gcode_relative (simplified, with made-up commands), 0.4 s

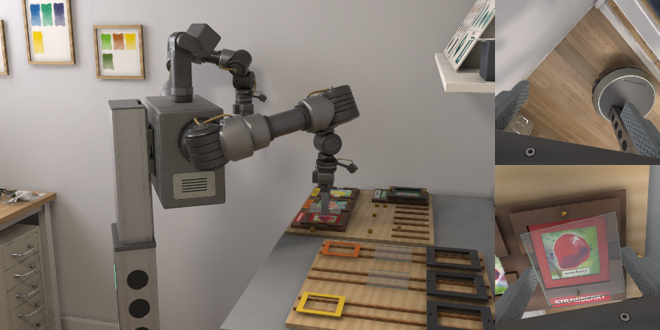R 503 -15 73, -1 -1 -100, -45 -89 2, 99. L 377 515 230, 0 0 -100, 0 -100 0, 110. Base. Camera -221 -1693 650, 26 94 -23, 96 -27 -1

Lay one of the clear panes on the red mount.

T1 G91 G1 X0.9 Y5.6 Z-8.3 A0.5 B-0.6 C-3.7 S95.0
